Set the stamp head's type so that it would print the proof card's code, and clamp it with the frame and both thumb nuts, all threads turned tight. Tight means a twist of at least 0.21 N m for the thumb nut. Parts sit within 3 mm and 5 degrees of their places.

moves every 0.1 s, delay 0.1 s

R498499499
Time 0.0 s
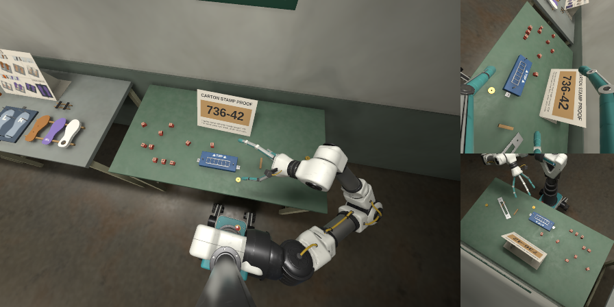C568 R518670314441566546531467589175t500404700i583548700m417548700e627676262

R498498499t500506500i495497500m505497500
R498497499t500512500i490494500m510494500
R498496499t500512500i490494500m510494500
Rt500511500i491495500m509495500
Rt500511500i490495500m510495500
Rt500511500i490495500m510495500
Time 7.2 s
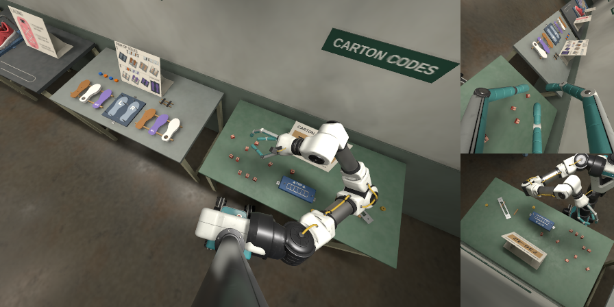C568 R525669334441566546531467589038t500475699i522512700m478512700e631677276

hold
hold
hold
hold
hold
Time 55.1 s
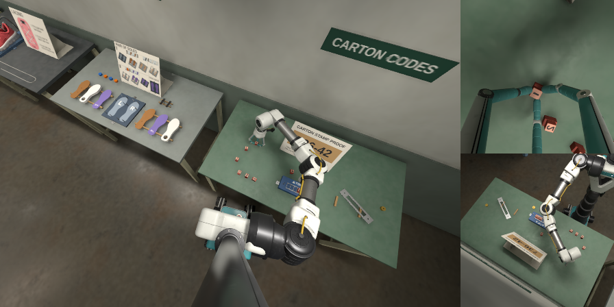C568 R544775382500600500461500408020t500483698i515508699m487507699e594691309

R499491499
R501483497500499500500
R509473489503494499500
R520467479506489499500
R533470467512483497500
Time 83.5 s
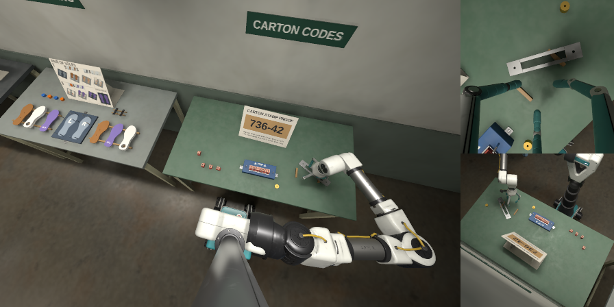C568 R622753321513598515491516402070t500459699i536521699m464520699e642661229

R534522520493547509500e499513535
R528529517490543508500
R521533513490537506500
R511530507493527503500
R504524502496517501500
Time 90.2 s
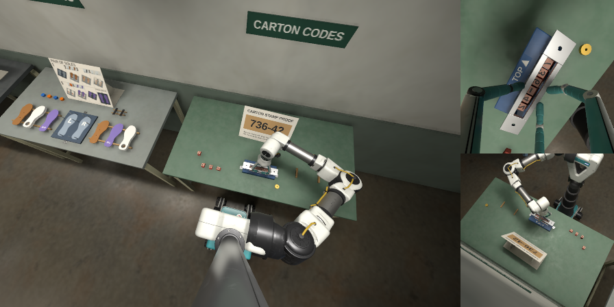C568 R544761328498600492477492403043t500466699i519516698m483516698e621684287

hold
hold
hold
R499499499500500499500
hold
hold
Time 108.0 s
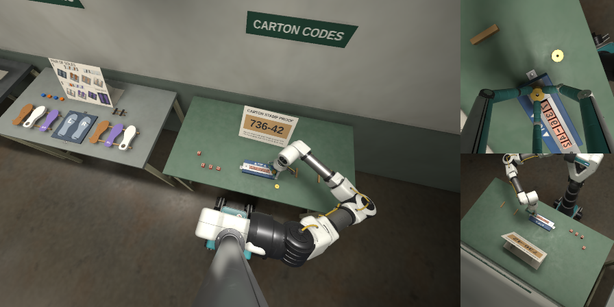C568 R568765325500600500402500479022t500483699i515509698m484509699e631689264

R498500500500575501500
R498500500500554500500
R498500500500531500500
hold
hold
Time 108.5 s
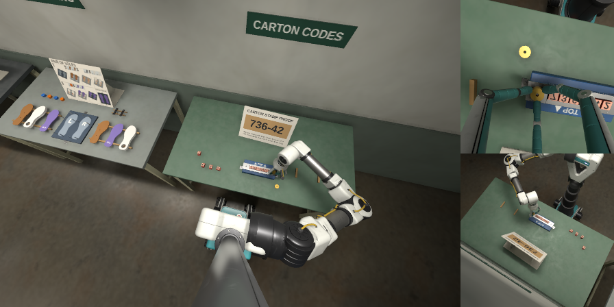C568 R567766325500600500417500556022t500483699i515509698m484509699e630693263

hold
hold
R498498500500491500500t500506498i491496497m508495497
R498496500500481500500t500501500i500500501m500500501
R498496500500461500500t500499500i501500500m499501500
R498496500501443500500t500499500i502500500m499501500
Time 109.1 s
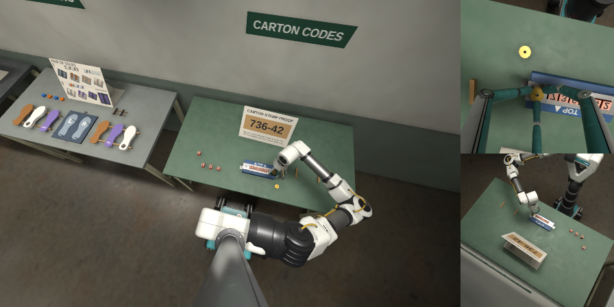C568 R567766325500600500414500551023t500482699i515510699m483508699e630693263

R498497500501430500500t500498499i502501499m499501499
R499498500500424499500i502501500m498502500e505486503
R499499499500423499500t500497500i503502500
R499499500500423499500i502501500m498501500
R499499499500423500500t500497500m498501500
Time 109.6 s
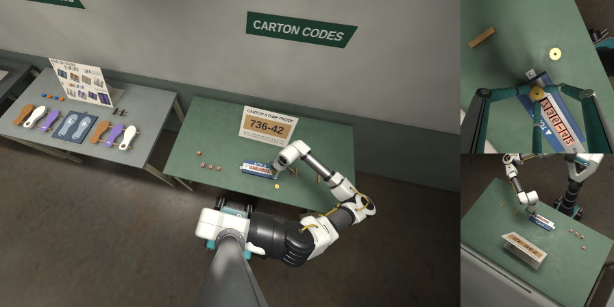C568 R567765326500600500407500464030t500479698i518511699m481511699e631688264

R499499499500422500500t500498500i501501500
R499499499500422500500i502501501
R498499499500422499500t500499501m499501501e504488502
R499498499500422499500
R499498500500422499500
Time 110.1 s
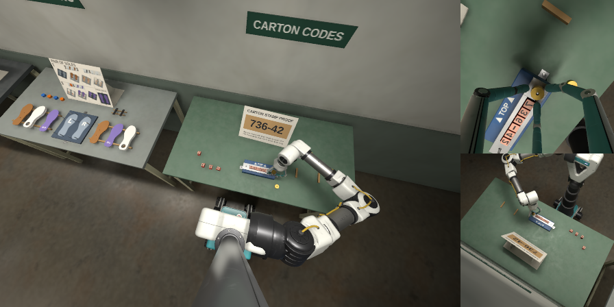C568 R567765325500600500489500401036t500475699i521512699m479512699e632685265

R499498500500423500500
R499499500500423500500
R499499499500423500500
R499499499500422500500
R499499499500422499500e502489502
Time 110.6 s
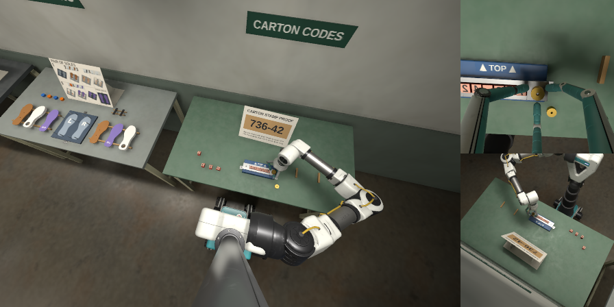C568 R567765326500600501583500444037t500475700i521513699m478512700e633681267

R499499499500422499500
R499499500500422499500
R498499499500423500500
R499499499499423500500
R499499499499423500500
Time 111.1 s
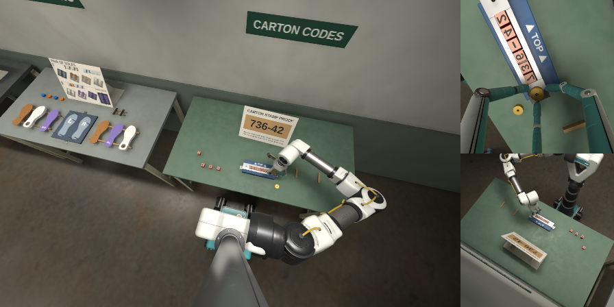C568 R567765326500600501588499548037t500475700i521513699m478512700e633677268

R499498500500422500500
R498499500500422500500e502490501
R499499499500422499500
R499499499500426499500
R499499499500446500500
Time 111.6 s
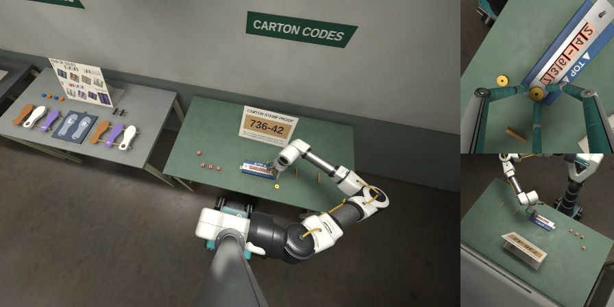C568 R567765326500600500499500600037t500475700i521513699m478512700e633674270

R499499499500470500500
hold
hold
hold
hold
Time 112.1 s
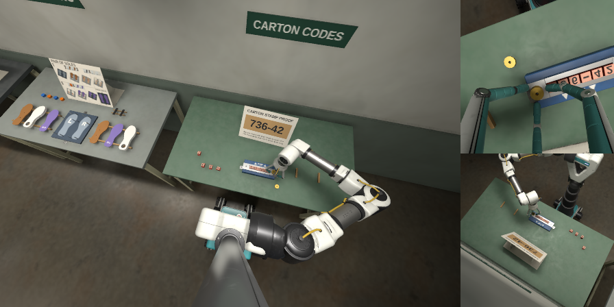C568 R567765325500600501453500588037t500475700i521513699m478512700e634673270

Rt500505500i496497500m505497500
R498500499
R498501499t500505500i496497500m505497500
R498502499500501500500t500505500i496498500m504498500
R499501500500508500500t500505499i494497499m507496498
R499501500500518500500t500509497i489494496m512493495
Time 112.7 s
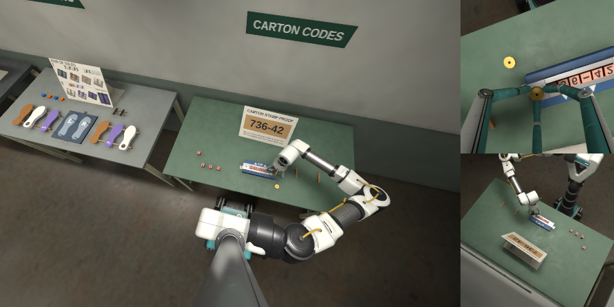C568 R567765325500600500453500588026t500481700i517509699m483509700e634673270

R499500500500537500500i491495497
R499500499500556500500t500509497i489495496m511493496
R498499499500569500500
R498499499500575500500m510492496e500506496
R498499499500577500500
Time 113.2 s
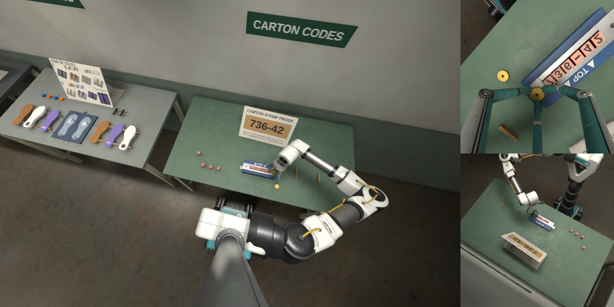C568 R567766325500600500505500600022t500482699i515508699m485509699e633675269

R499499500500577500500t500509497i488494496m512491496
R499499500500577500500t500510497i487493495m514490495
R498499499500577500500t500512496i485492494m515489494
R498499499500578500500i484492494m516488494
R498499499500578500500t500512496e500505495
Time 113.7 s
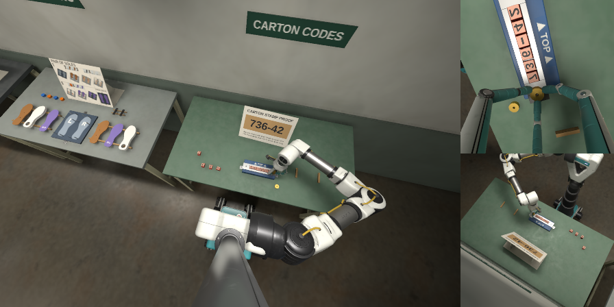C568 R567766326500600500590500543022t500483699i515508699m485509699e633678268

R498499499500577500500m516488493
R498499499500577499500
R498499499500577499500
R498499499500577499500
R498499499501577500500
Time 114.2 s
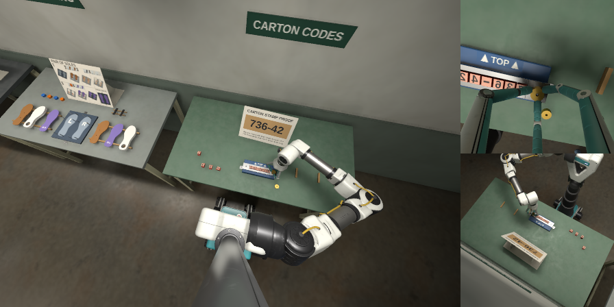C568 R567766325500600499580500440022t500483698i515509699m485509699e632681267

R498499499501578500500
R498498499501578500500e499507495
R498499500500578500500
R498498500500577500500
R498499500500577500500
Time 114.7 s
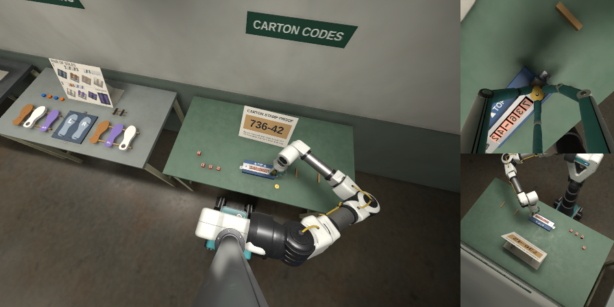C568 R567766325500600500484500401022t500483699i515508699m486509699e632685266

R498498500500577500500i482493493m514488494
R498499500500577500500
R498498500500577500500e499507495
R498498500500577499500
R499498500500578499500i484493494
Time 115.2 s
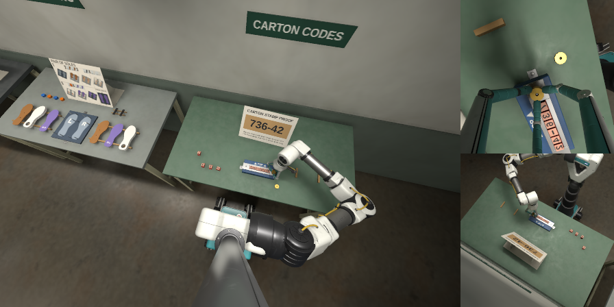C568 R567766325500600500406500467022t500482699i515508699m485508699e630689264

R499499500500574500500
R499498500500554500500
R499498500500530500500
Rt500508498i489495497m510492497
hold
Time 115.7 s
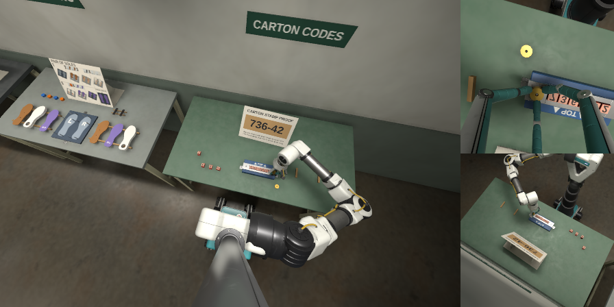C568 R567766325500600500415500552022t500482699i515508699m485508699e629693263

Ri489495496
Rm510492496
R499498499500496500500t500504499i494497498m505496498
R499495499500488500500t500501500i500500501m500501500
R498494499500473500500t500499500i501501500m499501500
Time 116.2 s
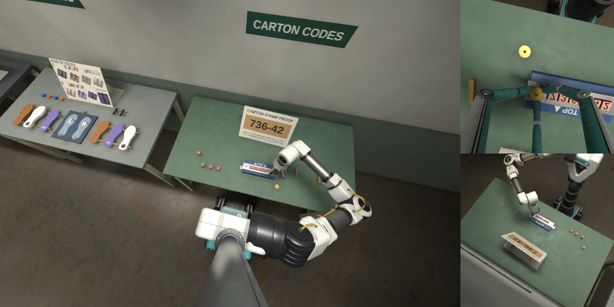C568 R567766325500600500415500552023t500481699i515509699m484508699e630693263

R498495500501453500500t500498500i501501500m499501500
R498497499501437500500t500498500i502501500m498501500
R499499499501427499500t500498500i503501500m498501500e506486500
R500499499500424499500t500497500i503501500m497502500
R499499499500423499500i503502500m497502500
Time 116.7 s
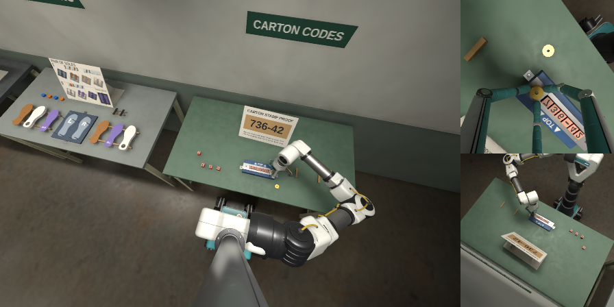C568 R567764326500600501402500482030t500478699i518510700m481510700e631690264

R499499499500423499500t500498500i503502500
R499499499500423500500
R499498500500423500500t500499500m499501500
R499499499499423500500
R499499499500423499500e503488502
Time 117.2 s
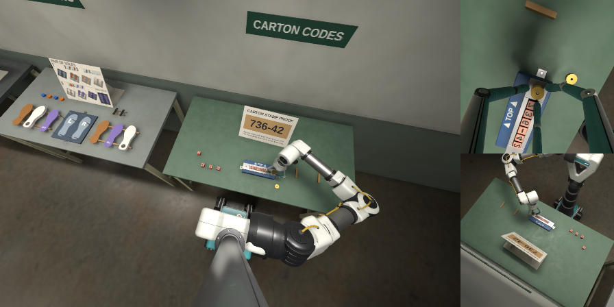C568 R567764326500600501469501405037t500475699i522512700m479512700e632686265

R499499499500423499500
R499499500500423500500
R499499499500423500500
R499499499500423500500
R499499499500422500500
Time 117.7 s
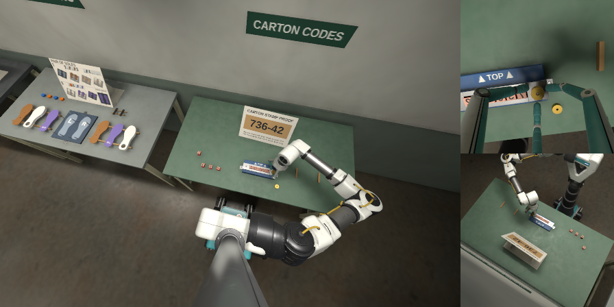C568 R567765325500600500569500428037t500475699i522512700m478513700e633682267

R498498500500422499500e503489502
R499499500500423499500
R499498500500423499500
R499499499500423500500
R499499499500423500500
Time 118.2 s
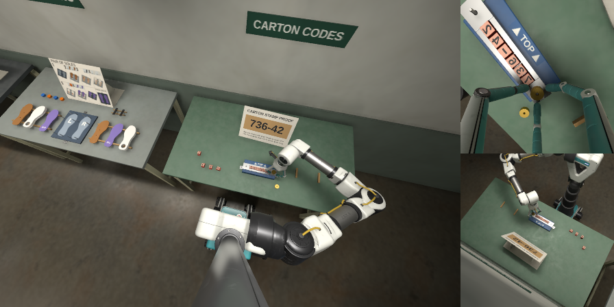C568 R567764326501600501596499528037t500475699i522512700m478513700e633678268

R499499499499423500500
R499499499499423499500
R498498500500423499500e502489502
R498499499500423500500
R499498499500423500500
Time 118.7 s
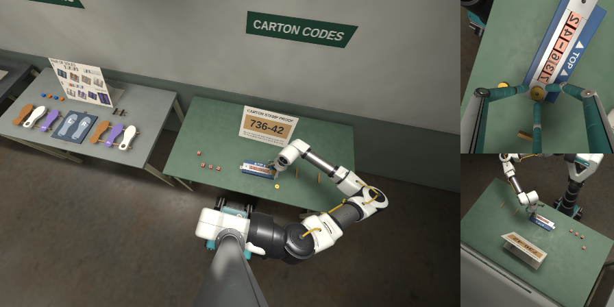C568 R567764325500600501521499598037t500475699i522512700m478513700e633675269

R499499499499435500500
R499499500500458499500
hold
hold
R499499499500499500500
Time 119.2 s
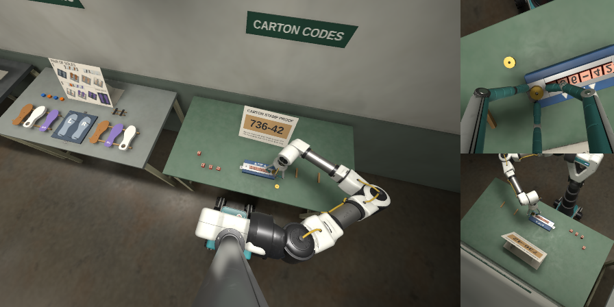C568 R567764326500600501454500589037t500475699i522513700m478513700e634673270

hold
hold
R499500499t500502500i498499500m503498500
R499501499t500505500i496497500m505497500
R499502499
R499502499500501500500t500505500i496497500m505497500
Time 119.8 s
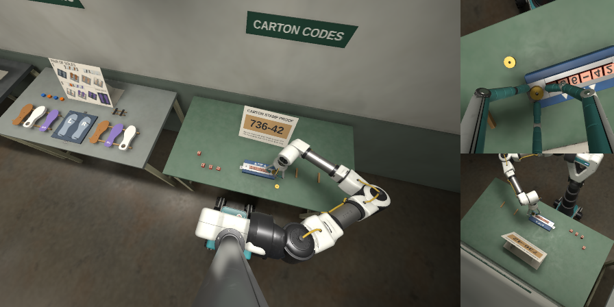C568 R567765325500600500454500589033t500477699i520512700m481511700e634673270

R499501499500508500500t500501500i499500500m502499500
R499500499500518500500t500505499i493496498m507496498
R499499499500537500500t500509497i488494496m512493495
R499499499500556500500t500506498i493496497m508495497
R499499499500569500500t500506498i491496497m508493497
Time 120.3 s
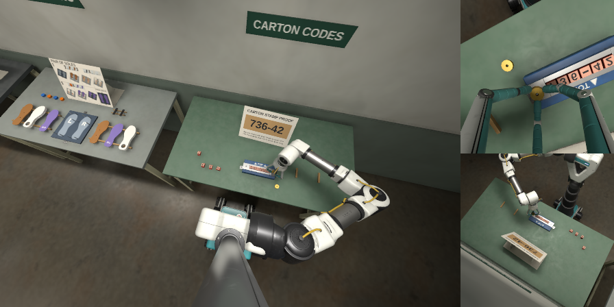C568 R567765325500600500469500595023t500482699i516508699m485510699e633674270

R499499499500575500500t500507498i489495496m510492496e501505495
R498499499500576500500t500508497i488495496
R498499499500577500500t500509497i487494495m512491495
R498499499500577500500t500510497i485493495m513490495
R499498499500577500500t500511497i484492495m515489494
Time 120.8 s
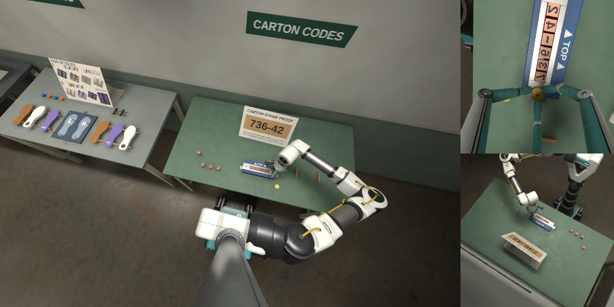C568 R567766325500600500564500577022t500482698i516509699m485509699e633676269

R499498499500577500500t500512496i484492494m516488493
R499498499500577500500e501505494
R499499499500578500500
R498498500500578500500
R498498500500577500500
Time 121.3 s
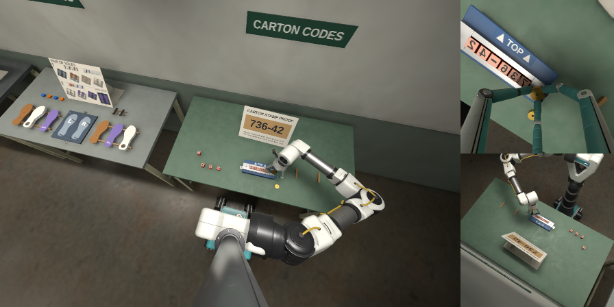C568 R567766325500600500598500479022t500482698i516508699m486509699e633680267

R498498500500577499500
R499498499500577499500
R499498499500577499500
R499498499500577500500e500506494
R499498499500577500500
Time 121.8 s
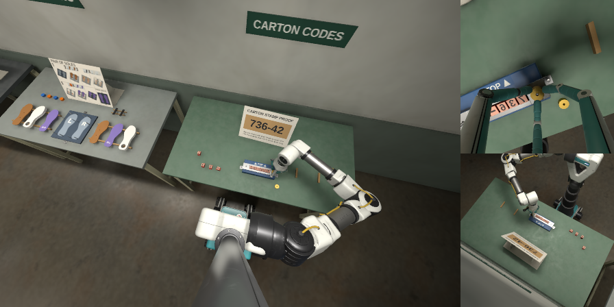C568 R567766325500600500528500404022t500483698i515509699m485509699e632684266

R499498500500578500500
R499498499500578499500
R499498499500577499500
R499498499500577499500
R499498499500577500500e498507495
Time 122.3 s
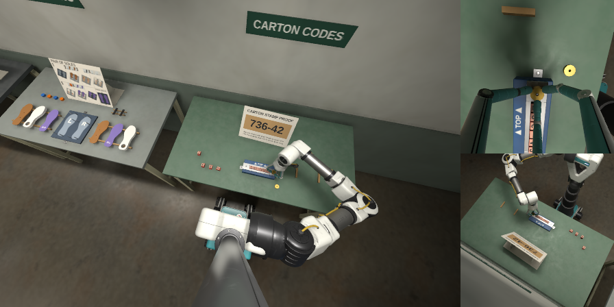C568 R567766325500600500428500431022t500483698i515509699m485509699e631687264

R499498499500577500500
R499498499500577500500
R499498499500573500500
R499498499500554500500
hold
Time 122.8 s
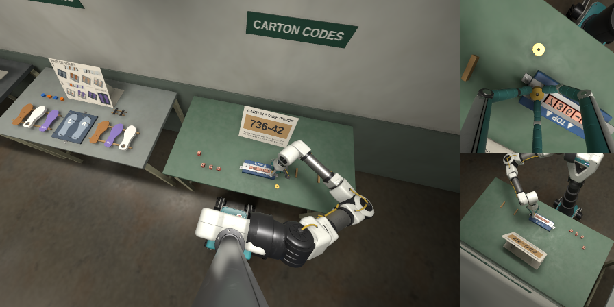C568 R567766325500600500405500530022t500483698i515509699m485509699e630691263

hold
hold
hold
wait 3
R499497499t500511497i484492494m515488493
hold
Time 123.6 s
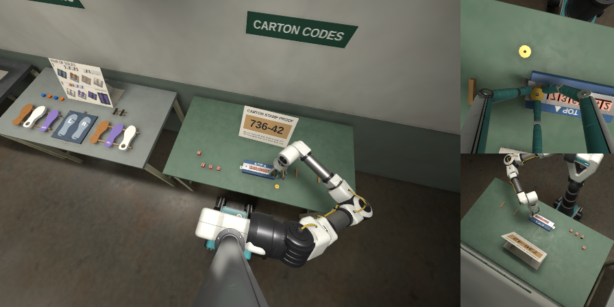C568 R567766325500600500416500554022t500483698i515509699m485509699e630693262

hold
R499495499500493500500t500506498i492496497m508494497
R499493499500482500500t500500499i500499500m501500500
R499493499500462499500t500499500i501500500m500501500
R499494499500444499500t500498500i502500500m499501500
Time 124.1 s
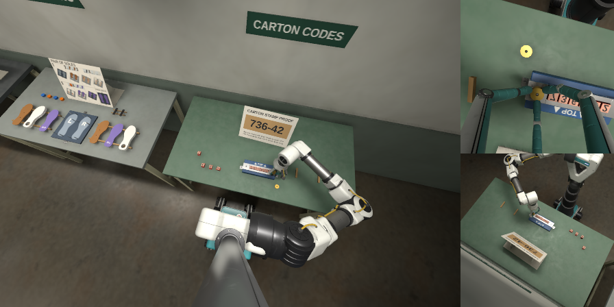C568 R567765325500600500412500548023t500482698i515510699m484509699e630692262

R498498499500430499500t500497501i502501500m498501500e504487504
R498499499500425500500t500497500i503502500m497502500
R499499499500423500500t500497500i504502500m496503500
R499499499500422500500t500497500
R498499499500422500500t500497501i503501501m497501500
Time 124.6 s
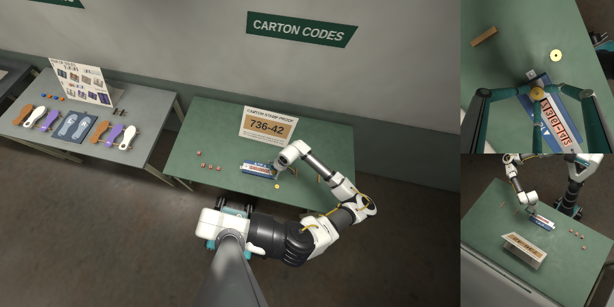C568 R568764325500600500408500461031t500479698i519511699m481511699e631688264

R498499500500422500500
R498499500500422500500m499500500
R499499500500422500500e503488502
R499499499500422499500
R499499499500422500500
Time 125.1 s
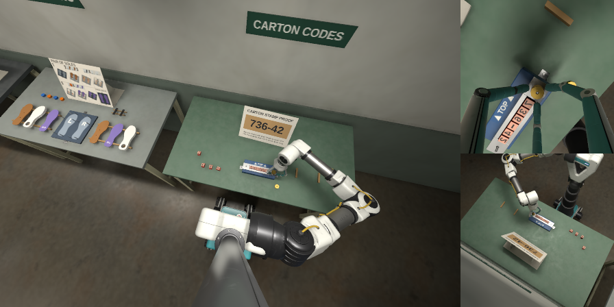C568 R567764325500600500493500400037t500475699i522512700m478512699e632684266

R499499499500422500500
R499498499500422500500
R499499499500422500500
R499499499500422500500
R499499500500422500500e502489502
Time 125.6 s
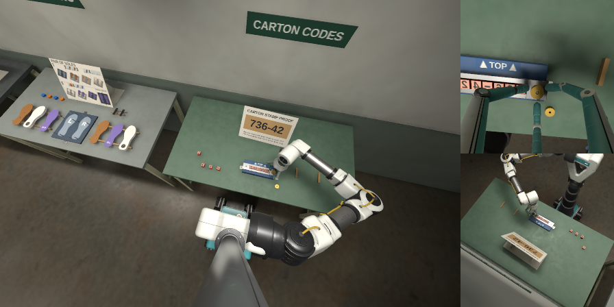C568 R567764325500600500585500448037t500475699i522512700m478512699e633681267

R499499499499422500500
R499498500500422500500
R499498499500422500500
R499499499500422500500
R499499499500422500500
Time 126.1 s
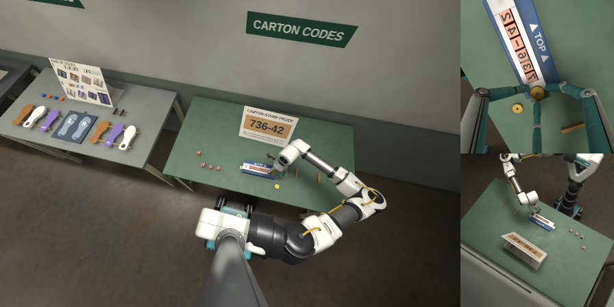C568 R567764325500600500585500552037t500475699i522512700m478512699e633677268

R499499500499422500500
R498499500500426500500e501490502
R499499499500447500500
R499498499500470500500
hold
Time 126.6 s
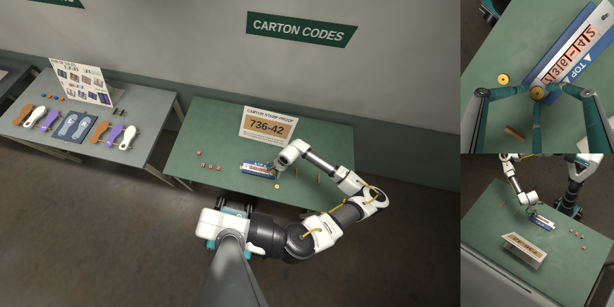C568 R567764325500600500499500600037t500475699i522512700m478512699e634674269

hold
hold
hold
R498501500t500505500i495498500m504498500
R498503500
R498504500i495498500m504498500
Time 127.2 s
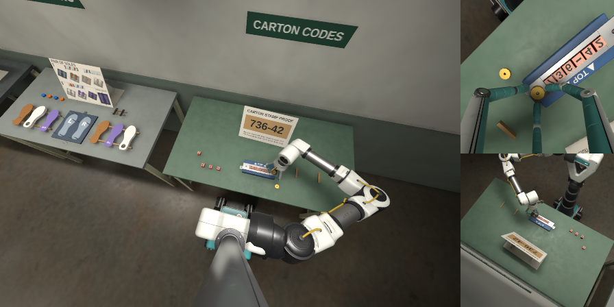C568 R567764325500600500489500599035t500476699i521512700m479512699e634674270

R498503500500501500500t500504500i496498500m504498500
R499501500500508500500t500502500i496498499m503498500
R499500500500518499500t500507498i490494497m509495497
R499499500501538499500t500512496i485491494m515491494
R499499499501556499500t500514495i483491493m516490493
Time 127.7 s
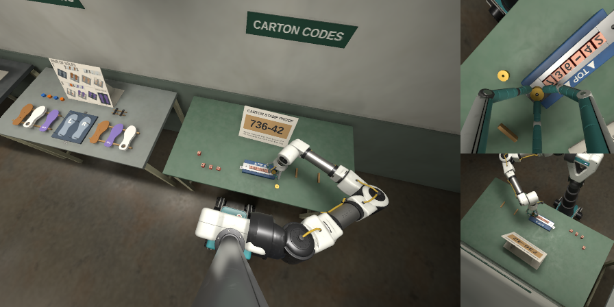C568 R567766326500600499497501600024t500481699i516509700m484509699e633674270

R499499499501570500500i483492493m515490494
R499499499501575500500
R499499500501577500500t500512496
R499499500501578500500e501505495
R499499499500578500500
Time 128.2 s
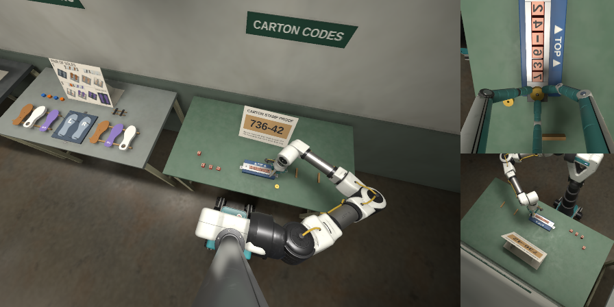C568 R567766325500600500576500565022t500483699i515508699m485509699e633678268

R499498499500578500500
R498498499500578500500
R498499499501578500500
R498499499501578500500
R498498499501578500500i482492493m514488494
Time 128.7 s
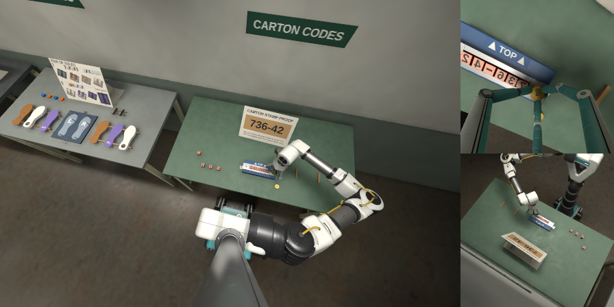C568 R567766325500600500593500462022t500483698i515508699m485510699e633681267

R499498499500578500500
R498499499500578500500e499507495
R498498500500578500500
R498498499500578500500
R498498500500578500500
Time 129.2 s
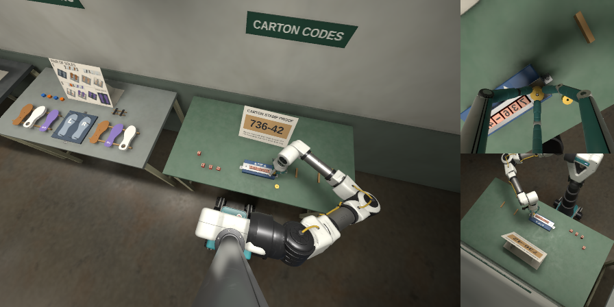C568 R567766325500600500509500400022t500483698i515509699m485509699e632684266

R498498500500578500500
R498498500500578500500
R498498500501578500500e499508495
R498498500501578499500
R498498500500578499500
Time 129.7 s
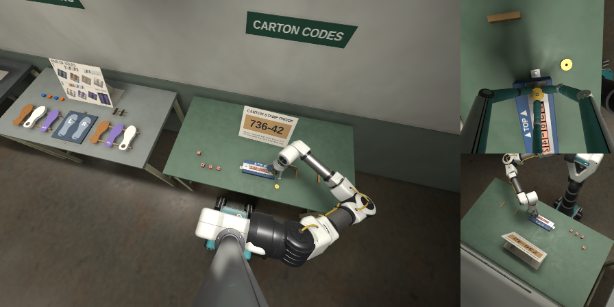C568 R567766325500600500416500446022t500483698i515509699m485509699e631689264

R498498500500578500500
R498498500500575500500
R499498500501554500500i483493494m514490494
R499498500501531500500
hold
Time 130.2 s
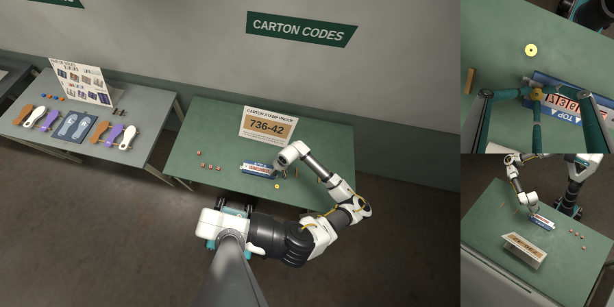C568 R567766325500600500411500545022t500482698i514509699m484508699e629693263

R499498500500503500500
hold
hold
R498496500t500506498i492496497m508495497
R498494500t500501500i500500501m500500501
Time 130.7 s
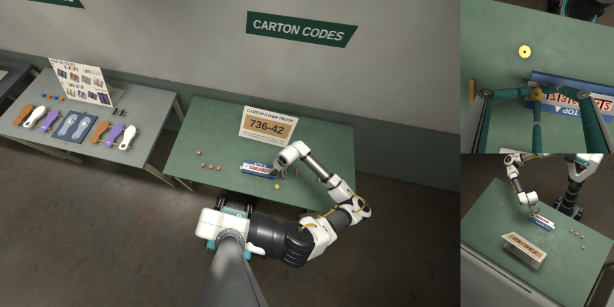C568 R567766325500600500416500554022t500483698i515509699m484508699e629694263

R498488500t500499500i501501500m499500500
R499483499500498500500t500499500i501501500m499501500
R500482494500488500500t500498499i502501499m498501499
R502485488501476499500t500492500i507504500m493504500e509484491
R503490484501463499500i507504500m494504500
